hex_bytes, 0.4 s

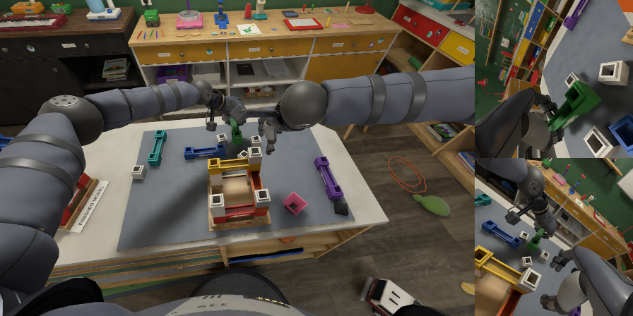R 80 394 355, -1 100 -1, -9 1 100, 51, tips 15 13 124, 24 80 125, 7 80 125, -10 41 63, -22 39 57. L -12 524 569, -6 93 37, -99 0 -15, 22, tips 15 -28 124, 24 -66 125, 7 -66 125, -10 -43 56, -22 -42 51. Base. Head 4 53. Camera 610, 0 80 60, 100 0 0

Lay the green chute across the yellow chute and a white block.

4C486F9BA7E57E57E67608008008008008008007F47FF80D8017F08168097FF8148528605606717FB44FEB3800800800800800800800800800800800800800800800800800800800800
